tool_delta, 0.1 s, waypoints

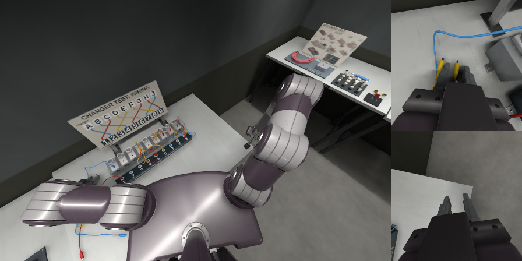R 351 721 415, 22 89 41, 88 0 -48, 32. L -647 883 190, -11 70 70, 99 0 15, 32. Base. Camera 904, 0 85 53, 100 0 0

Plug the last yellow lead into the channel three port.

R500501500501500500500 L500500500500500500468 B500500500
